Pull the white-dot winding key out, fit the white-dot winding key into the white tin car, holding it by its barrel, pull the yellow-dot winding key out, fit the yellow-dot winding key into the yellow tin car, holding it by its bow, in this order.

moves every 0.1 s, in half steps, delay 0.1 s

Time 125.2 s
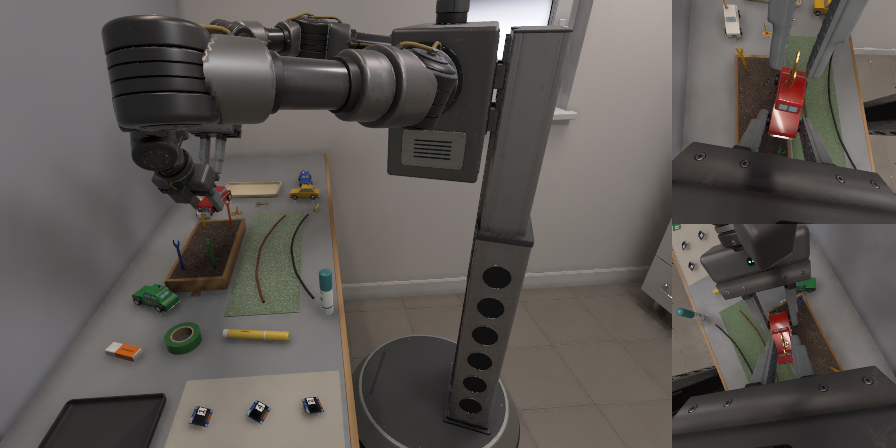C527 R427570449491587451402500518021e479508525 L426585439511582556598500481045e456508353

R502500501500500500479
hold
hold
hold
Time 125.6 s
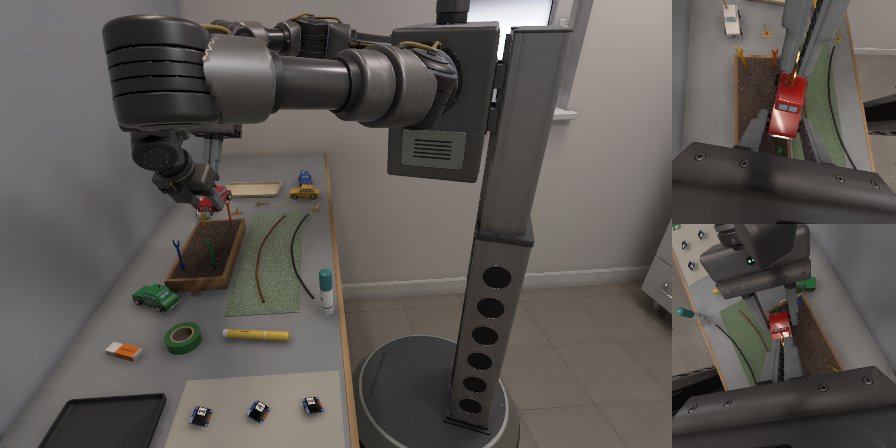C527 R427570449491587451402500518001e479508526 L426585439511582556598500481045e456508353

hold
hold
hold
hold
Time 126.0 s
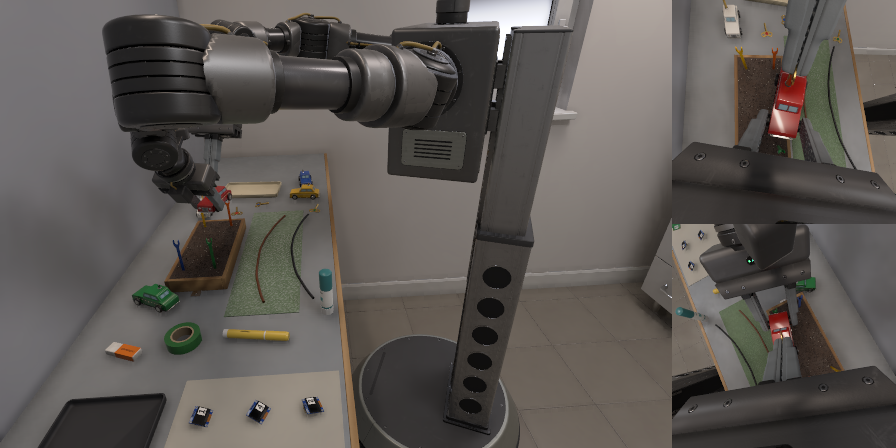C527 R427570449491587451402500518000e479508526 L426585439511582556598500481045e456508353

R500492500
R500486500
R500480500
R502480501
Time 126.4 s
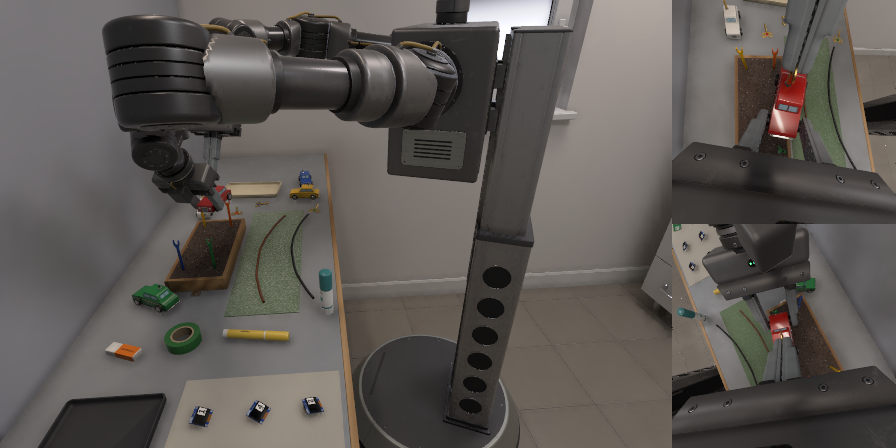C527 R427568449491587451402500518000e479507525 L426585439511582556598500481045e456508353

R502480501
R502484501
R500490500
R500494500
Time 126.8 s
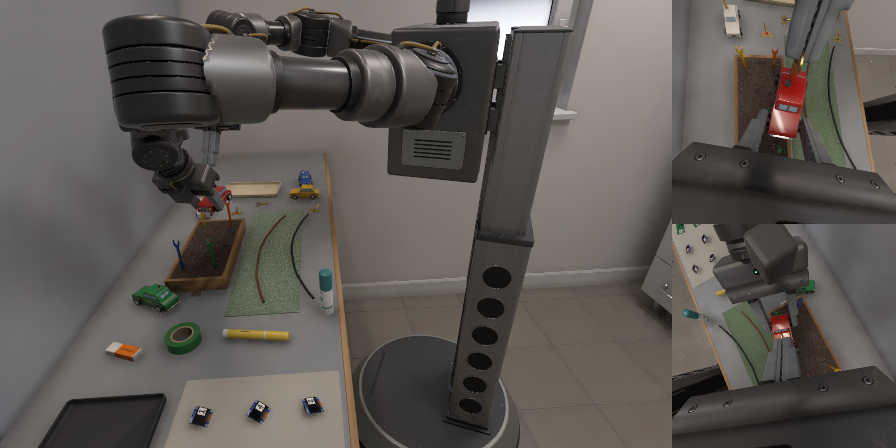C527 R427565449491587451402500518000e480505525 L426585439511582556598500481045e456508353

hold
hold
hold
hold
